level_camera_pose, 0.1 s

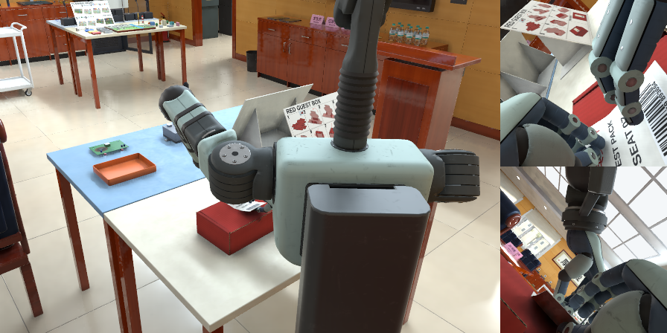R 29 742 1198, -61 61 50, -47 -79 39, 16, tips 13 25 105, 18 53 105, 3 54 105, -10 54 102. L -19 755 1251, 7 99 14, -43 15 -89, 0, tips 12 -36 101, 20 -42 105, 3 -40 104, -10 -42 102. Base. Camera 1629, 1 45 89, 100 -2 0
R507686549439561550453421539016t500500500i500500500m500500500r500500500 L495689563507599514457515411000t500500500i500500500m500500500r500500500 B500500500

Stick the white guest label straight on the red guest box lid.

R508685548439561550453421539016 L495689563507599513457515411000t499501501m500498502
